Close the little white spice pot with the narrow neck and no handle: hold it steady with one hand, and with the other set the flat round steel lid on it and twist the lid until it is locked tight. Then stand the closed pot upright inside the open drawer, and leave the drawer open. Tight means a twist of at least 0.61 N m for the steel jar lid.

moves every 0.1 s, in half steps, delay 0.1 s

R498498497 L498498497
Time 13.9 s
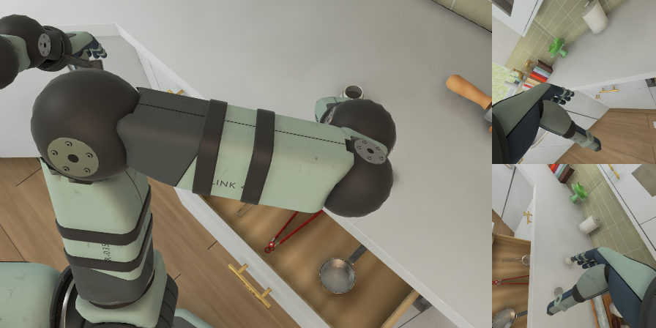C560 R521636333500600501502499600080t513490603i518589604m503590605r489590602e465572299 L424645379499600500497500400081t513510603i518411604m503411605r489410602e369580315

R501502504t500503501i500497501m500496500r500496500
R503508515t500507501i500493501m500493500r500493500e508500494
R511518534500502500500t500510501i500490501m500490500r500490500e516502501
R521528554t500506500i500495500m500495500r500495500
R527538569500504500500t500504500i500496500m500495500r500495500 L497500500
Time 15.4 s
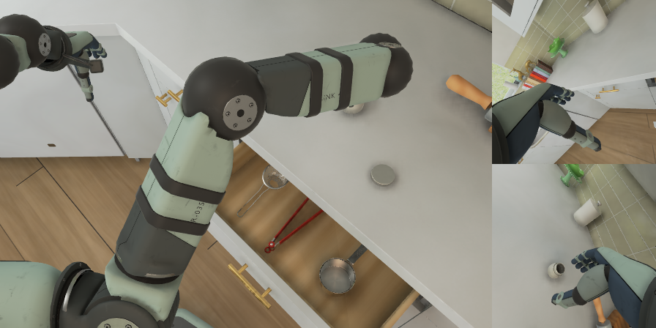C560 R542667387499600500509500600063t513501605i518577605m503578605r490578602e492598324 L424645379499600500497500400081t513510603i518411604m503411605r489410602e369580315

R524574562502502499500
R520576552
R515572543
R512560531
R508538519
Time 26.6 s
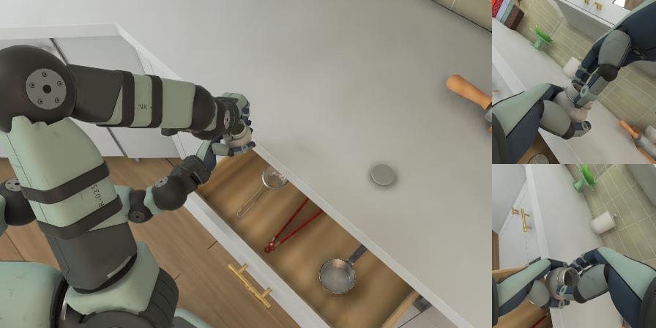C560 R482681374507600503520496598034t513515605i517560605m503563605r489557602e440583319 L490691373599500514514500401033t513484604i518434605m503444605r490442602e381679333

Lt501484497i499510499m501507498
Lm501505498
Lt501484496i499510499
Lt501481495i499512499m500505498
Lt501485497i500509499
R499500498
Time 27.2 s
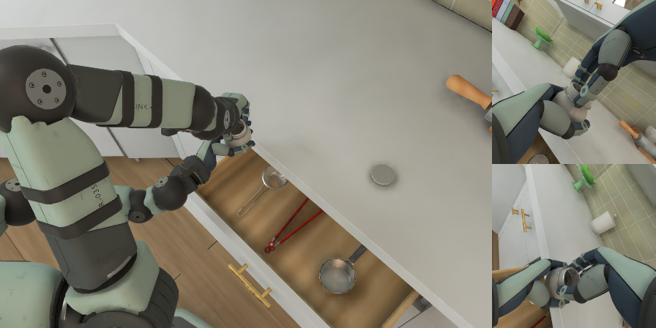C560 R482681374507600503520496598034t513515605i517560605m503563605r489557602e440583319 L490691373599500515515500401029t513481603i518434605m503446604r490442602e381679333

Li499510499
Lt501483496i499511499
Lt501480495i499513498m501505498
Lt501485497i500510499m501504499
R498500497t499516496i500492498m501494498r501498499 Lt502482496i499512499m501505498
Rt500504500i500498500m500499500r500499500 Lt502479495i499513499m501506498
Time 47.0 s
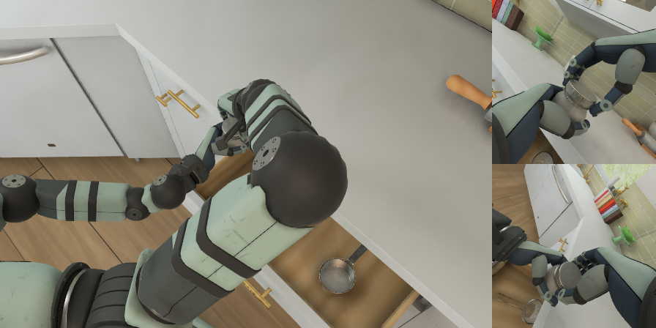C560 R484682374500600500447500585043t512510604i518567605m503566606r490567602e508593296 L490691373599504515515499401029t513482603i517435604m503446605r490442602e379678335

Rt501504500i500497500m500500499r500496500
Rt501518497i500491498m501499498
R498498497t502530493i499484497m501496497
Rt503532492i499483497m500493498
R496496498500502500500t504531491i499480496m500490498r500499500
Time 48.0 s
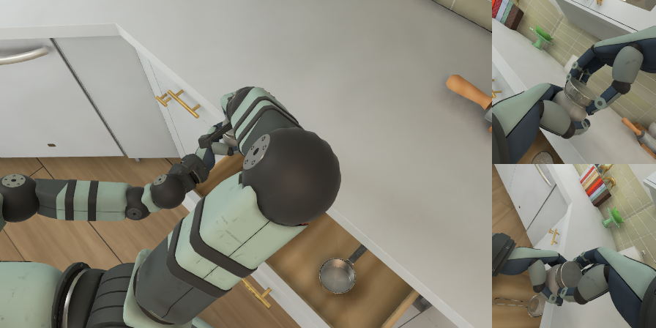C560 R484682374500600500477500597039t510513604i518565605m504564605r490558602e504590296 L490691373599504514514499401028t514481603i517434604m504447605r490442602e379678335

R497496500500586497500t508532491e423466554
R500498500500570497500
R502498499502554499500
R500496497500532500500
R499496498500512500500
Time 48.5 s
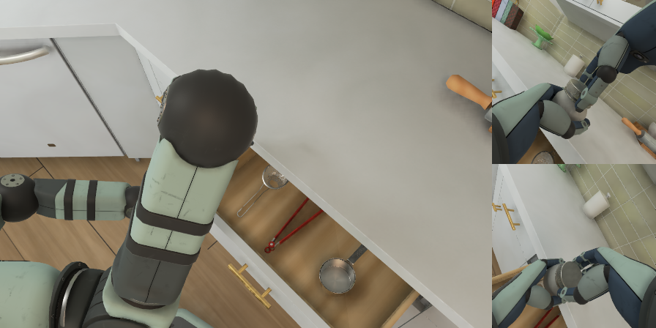C560 R483682374500600501548499588038t510513604i518564605m504564605r490558602e485581308 L490691373599504514514498401027t514481603i517435604m504447604r490442602e379678335

Rt509532491m499490498
hold
Rt508526494i499485497m500492498
Rt503510499i499494499m501497499
Rt499500500i499500500m501501500 Lt498479494i500515498
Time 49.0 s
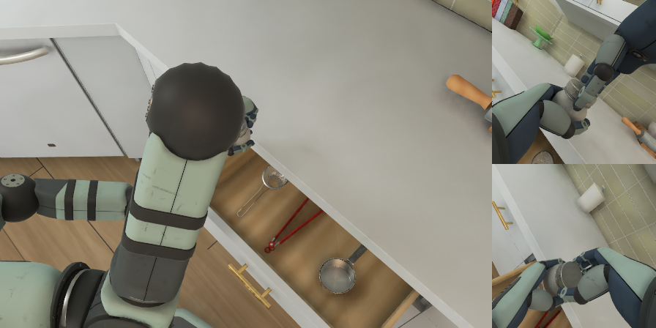C560 R484682374500600501550499587038t510513604i519564605m503563605r490558602e484581308 L490691373599505514514498401027t514480603i517435604m504447604r490442602e379678335

Rt499500500i500501500r500501500
Rt500501500i500501500m500502500r500502500
Rt501501500i500502500m500502500
Rt501500500i500503500m500503500r500503500
Rt502496499i500506500m500506500r500508500
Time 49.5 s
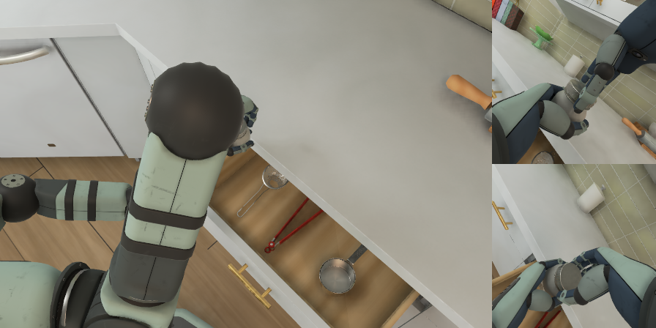C560 R484682374500600500550499586045t508508605i518566605m503566605r490560602e484581308 L490691373599505514514499401027t511480603i518435604m504447604r490442602e379678335

Rt504494499i500508500m500509500r500512500 Lt502479494
Rt505496500m500507500r500512500
Ri499502500m500503500 Lt503486497i498511499m500503499
Rt501501501 Lt503488498i498510499
Rt499502500
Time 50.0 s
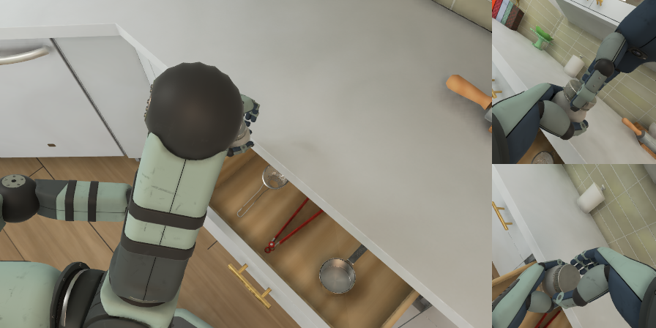C560 R484682374500600500550499586059t513502604i518574605m503574605r490574602e484581308 L490691373599504514515499401028t511481603i518435604m504447604r490442602e380678335

R498498497500508500500t499502500 Lm500502500
R496496498500516500500
R496496501500528500500t500501500
R496496501499540498500
R497496500499536498500
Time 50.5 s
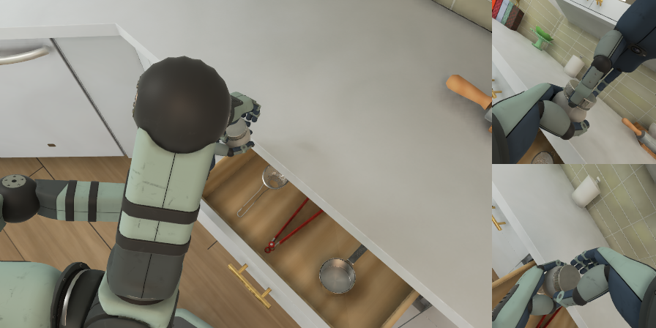C560 R483681375500600500564500577056t513504604i518573605m503574605r490574602e477581313 L490691373599504515515499401028t512482603i517435604m503447605r490442602e380678335

R497496500500524500500t500502500m500499500r500499500
R499496498500512500500t500501500i500496500m500495500r500495500
Ri500492500m500492500r500492500
R498498497i500490500m500490500r500490500
Rt500501500
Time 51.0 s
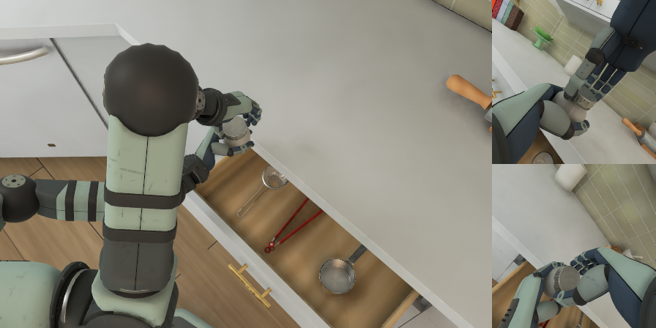C560 R483681375500600500575500566050t513505604i517568606m503568605r490568602e473581314 L490691373599504514515499401028t512482603i517435604m503447605r490442602e380678335

Rt500511500i500498500m500499500r500497500
Rt501523498i500493499m500497499r500497500
Rt502532494i500487497m500493498r500498500
Rt502532492i500484496m500490497 Lt503485497m501503499
Rt502532491i499481495m500487496r500499500 Lt503481496i499512499m501504498
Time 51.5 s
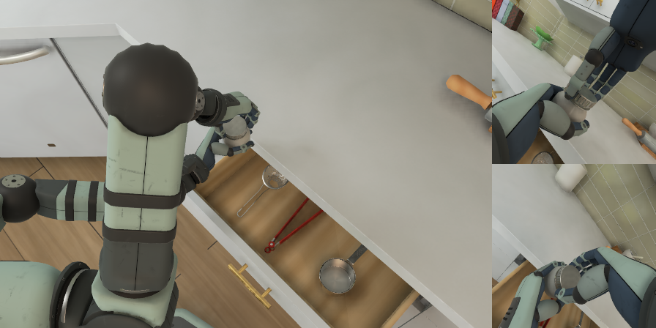C560 R483681375500600500575500566041t513511605i518564605m503565605r490562602e473581314 L490691373599504515515499401028t512482603i517435604m503447605r490442602e380678335

Rr500497500 Lt503479495i499514498m501505498
Lt502478494i499515498
hold
hold
R500498497502508499500
R502498496502516499500
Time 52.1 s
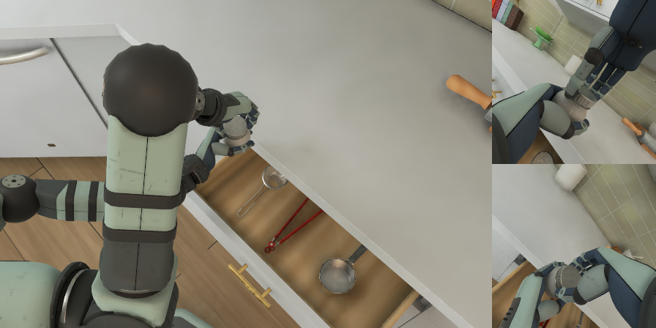C560 R483681375500600500577500564040t513511604i517563605m502564605r490559602e473581315 L490691373599504514514499401027t513480603i517435604m503447604r490442602e380678335

R502498496500520500500
R503498493500522500500t502533491r500495499
R503498493499520498500
R501498494499516498500
R501498494502510499500t506533492m501488497r500497499
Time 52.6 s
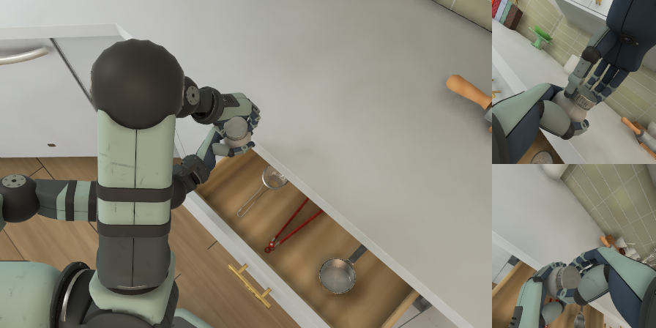C560 R484681374500600500585500552040t510510604i518563605m503564605r489559603e470581317 L490691372599504514514499401027t512481603i517435604m503447604r490442602e380678335

R501498494502506499500
R501498494499504498500
hold
Rt507534491r501496499
hold
R501498494500508500500
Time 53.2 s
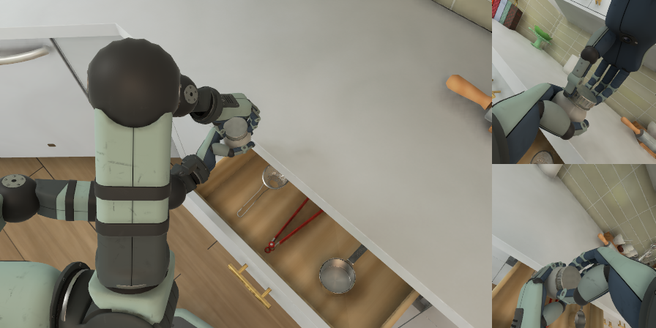C560 R484681374500600500587500549040t510510604i518562605m504564605r489559602e469582317 L490691372599504514514499401027t512481603i517435604m503447604r490442602e380678335

R503498493500516500500t508534491
R503498493499520498500
R500498493499520498500
R500498493499516498500
Rt509534491 Lt505478494
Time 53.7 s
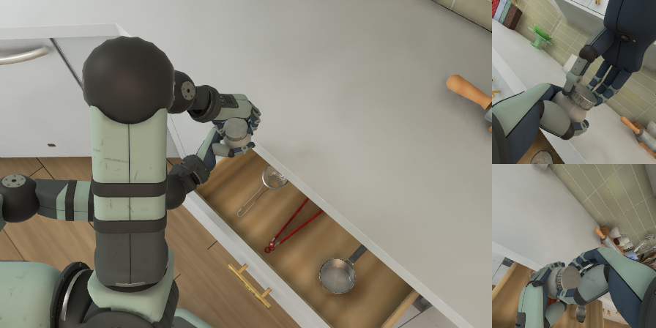C560 R484681374500600500592500539040t510510604i518562605m504564605r490559602e466583319 L490691372599504513513499401027t511481603i518436604m503448604r490442602e380678335

R501498494500504500500
hold
Rt510534491i498484496
R500498493499510498500
R501498492499518498500
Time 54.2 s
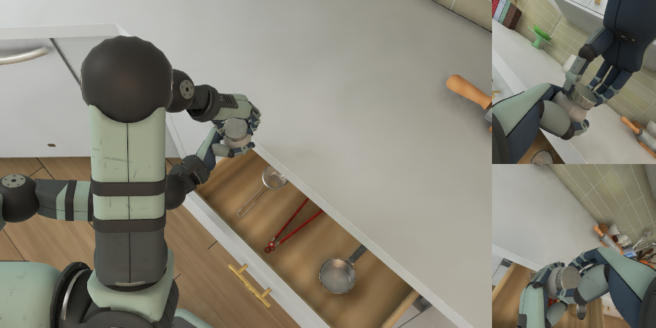C560 R484681374500600500593500537040t511510604i518562605m504564605r490559602e466583320 L491691372599504513513499401027t512481603i518436604m503448604r490442602e380678335

R501498492500522500500
R501498492500522500500
R501500492499516498500
hold
R499498491t510533491i499485496
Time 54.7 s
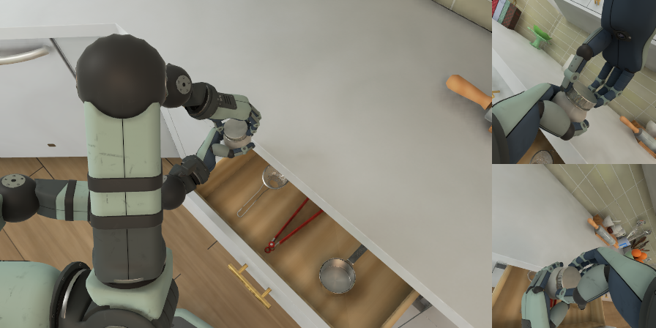C560 R484681374500600501597500525040t512510604i518561605m504564605r490560602e464584321 L491691371599504513513499401026t512481603i518436604m504448604r490442602e380678335

hold
hold
R501498492498510501500
R501498492498516501500
hold
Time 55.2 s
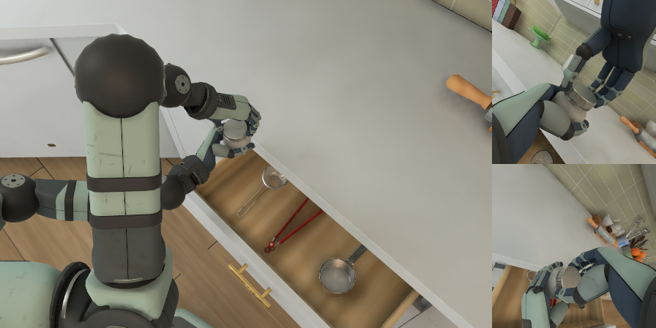C560 R484681374500600501598500522040t513510604i519561605m504564605r490560602e464584322 L491691371599504513513499401026t512481603i518436604m504448604r490442602e380678335

R499498491499508498500
hold
hold
R501500487500506500500t500527493i498487497r500494498 Lt506477494m500502499
R501500484503508500500t498526494i498488497m499489497
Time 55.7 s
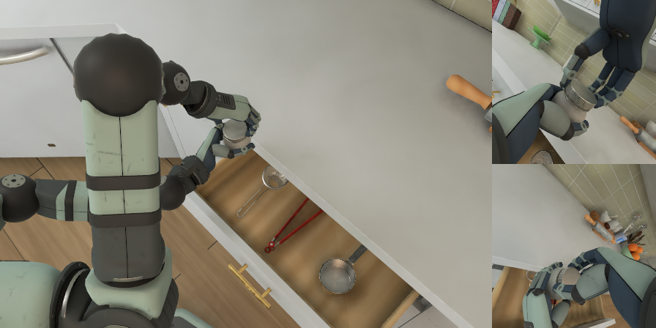C560 R484681374500600501598500519036t520513604i518560605m504564605r489560602e464584322 L491691371599504513513500401026t511481603i518437604m504449604r490442602e380678335

R501500484503508500500t497525494i498489497
R501500484500510500500t497524494
R500500486t497524494m500490497r501495499
Ri499490498 Lt508476494
Rt497525494
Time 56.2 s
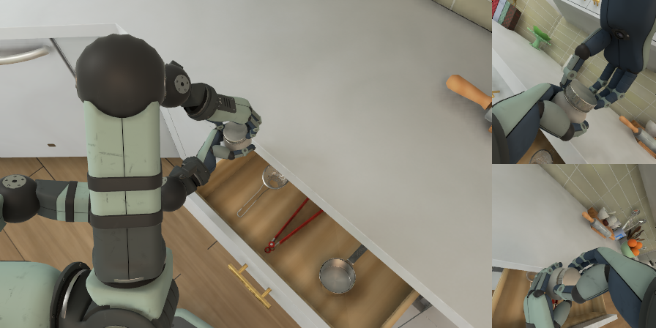C560 R484681373500600504599500515037t518512604i518560605m504564605r489560602e464584322 L491691371599504513513500401026t511482603i518437604m504449604r490442602e380678334

Rt496525494
hold
R500500493497500500500
R498500501494496499500
R496500505494494499500t495525494
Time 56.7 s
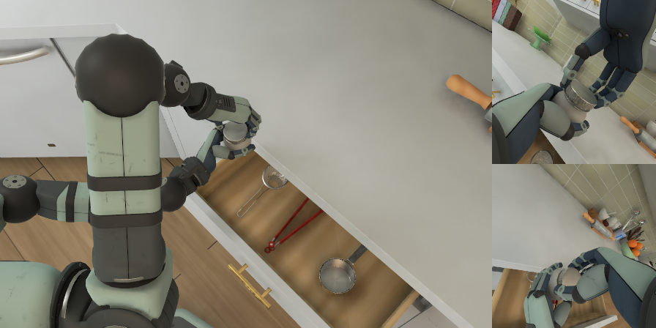C560 R484681374500600503599500516037t517512604i518560605m504564605r489560603e464584322 L491691371599504514514500401026t512482603i518437604m504449604r490442602e380678334

R497500507496492501500
R498498504497494500500
R498498501497496500500
Rt495525494r502494498
R498500497
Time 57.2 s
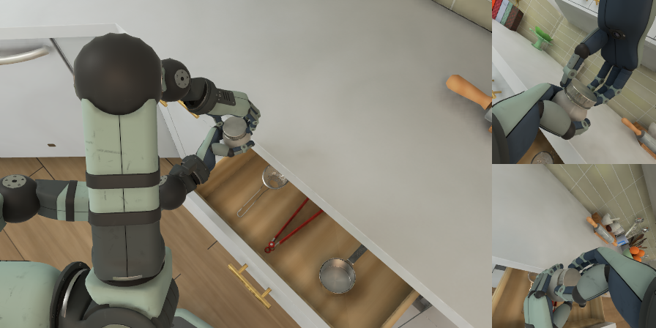C560 R484681376500600500598500522037t516512604i517559605m503564605r489560602e463585323 L490691372599504514514499401026t515481603i517436604m503449604r490442602e380678334

Rt494525494
Lt503478494
Rt496519496i500493498m500492498r501496499
Rt498507499i500498499m500497499r500499500
Rt501500500i500501500m500501500r500501500
Rt501500500
Rt499500500i500501500m500501500r500501500 Lt502478495m500501500
Rt499500500i500501500m500501500r500501500
Rt499498500i500503500m500503500r500503500
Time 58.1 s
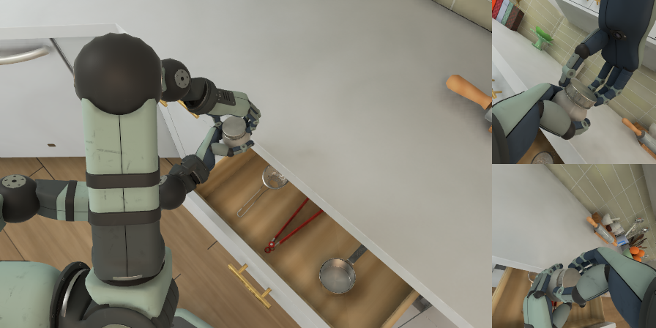C560 R484681376500600500598500522041t517509604i518561605m503565605r489561602e463585323 L490691372599504515515499401026t514481603i517436604m503449604r490442602e380678335

Rt497495500i500510500m500506500r500509500
Rt496493499i500512500m500509500r500512500 Lt502485497i499511499m501500500
Rt496495500m500506500 Lt501487498i499510499m501499500
Rt498499500i500504500
Rt499502500
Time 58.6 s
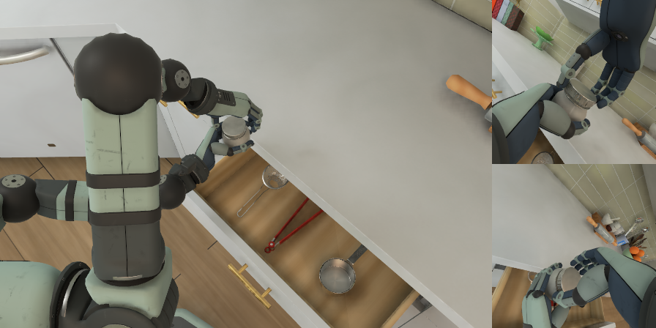C560 R484681376500600499598500522058t513502604i518573605m503573605r489573602e463585323 L490691373599504515515499401028t514482603i517435604m503447604r490442602e380678335

hold
R498498497502492499500
R498496497502484499500
R497496495500474500500
R497498495500466500500
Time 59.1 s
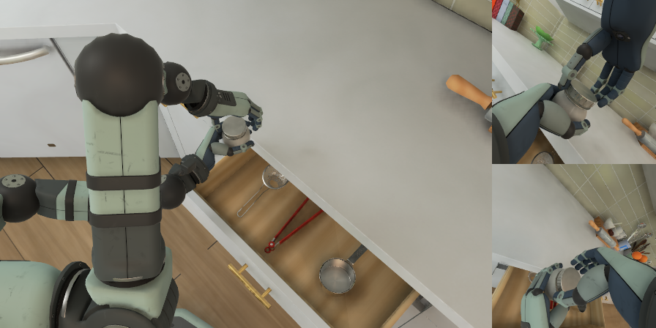C560 R483681375500600500594500533056t513505604i518574605m503574605r489574602e465583321 L490691373599504515515499401028t513482604i517435604m504447604r490442602e380678335

R497498495500470500500
R497498495500480500500t500503500i500497500m500498500r500498500
R498498497500490500500t500507500i500494500m500495500r500495500
Rt500510500i500491500m500492500r500492500
Rt500501500i500489500m500490500r500490500
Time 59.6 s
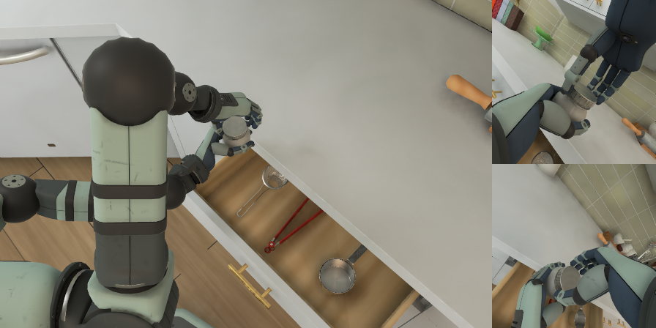C560 R483681375500600500587500548047t513508604i518568605m503569605r489569602e467582318 L490691373599504515515499401028t514482604i517435604m504447604r490442602e380678335

Ri500495500m500495500r500495500 Lt500486497i500510499m500501500
Rt499501500i500501500m500501500r500495500 Lt500483496i500512498
Rt500515499i500497500m500499500r500496500 Lt501486497i500510499
Rt501526496i499489498m500494498
Rt502534492i499483496m500491497 Lt502487498i499510499
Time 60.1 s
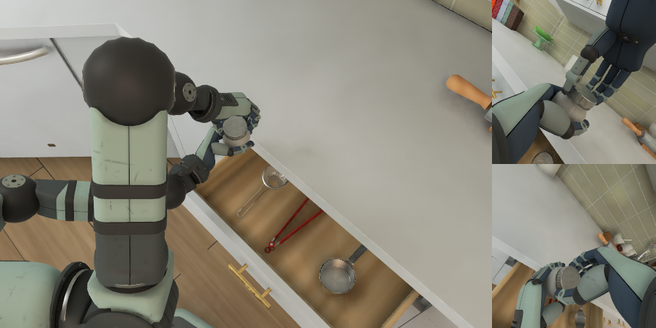C560 R483681375500600500588500548042t513510604i518564605m503566605r489561602e467582318 L490691373599504515515499401028t512481603i518435604m503447605r490442602e380678335

R501498494502506499500t502531492i499483496m500490497 Lt502484496i499512498m501502499
R503496490503512500500t502532491i500481495m501489497r500497500 Lt503481496i499514498m501503499
R502498489503516500500r500495499 Lt503478494i499515498m501504499
R504498488502518499500 Lm500504499
R504498488500518500500r501495499
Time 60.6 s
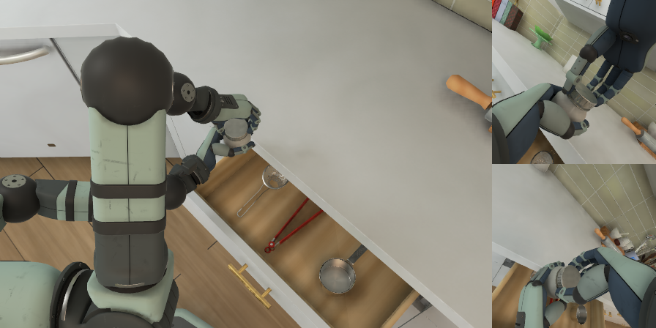C560 R484681374500600502591500540040t513511604i519563605m504565605r489559602e467582318 L490691372599505514514499401027t512481603i518436604m504447605r490442602e380678335

R502498486500518500500
R504498488502514499500
Lt506478494
hold
Rt505533491i497483496
hold
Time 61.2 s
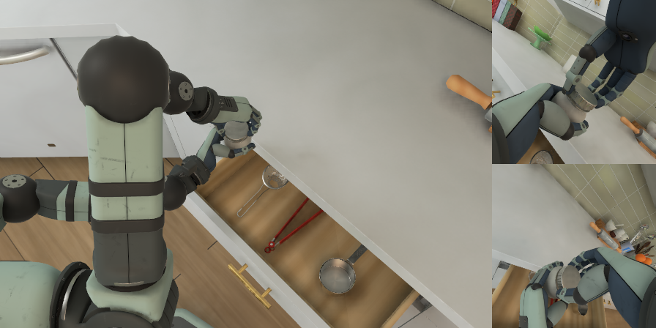C560 R484681373500600503595499532040t511511604i520562605m504565605r490560602e466582319 L491691371599504513513499401026t511481603i518436604m503448604r490442602e380678334

R500500490500508500500
R501500487500514500500t506533491
R501498487500516500500 Lt507477494m500502499
R501498487497516500500
R500500490497512500500
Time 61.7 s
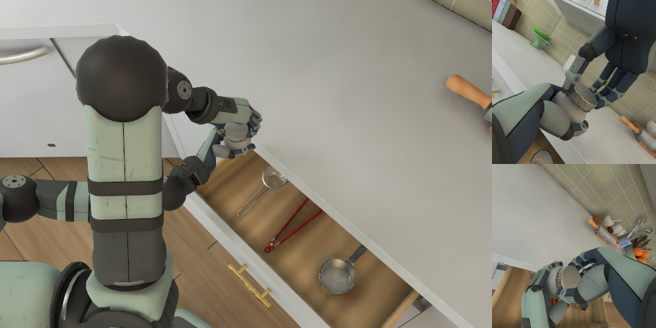C560 R484681373499600505597500525040t511511604i519563605m505565605r490560603e465582319 L491691371599504513513500401026t511481603i518437604m503449604r490442602e380678335

R500500490t508533491
hold
hold
R499500488497510500500t509533491m499489498 Lt508477494i498514497
R499500488498514501500
R499500488498516501500
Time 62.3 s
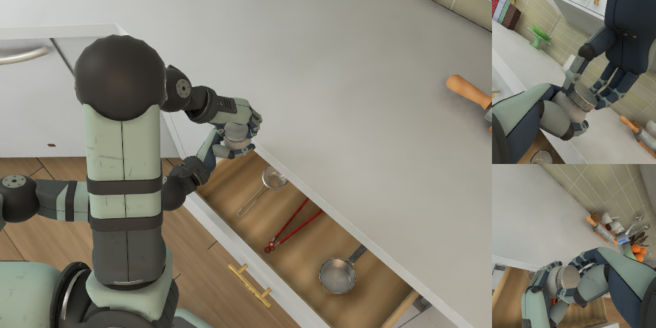C560 R484681372499600504598500520040t511511604i519563605m505565605r490560603e464583320 L491691371599504513513500401026t511481603i518437604m503449604r490442602e380678335

R499498488497516500500
Rt510533491i497481495m499488497
hold
R500500490
Rm499489497r500498499 Lm500499500
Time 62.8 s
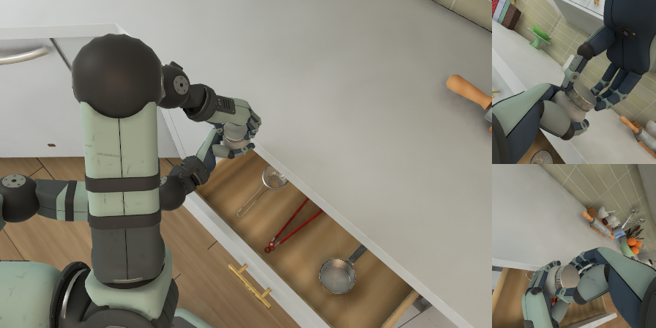C560 R484681372500600504599500514041t513511605i519563605m504565606r490558602e464583321 L491691371599504513513500401024t513481603i518438603m503450604r490442602e380678335

hold
R500500490500508500500
R499500491500512500500
R499500491497514500500
R499498491497514500500
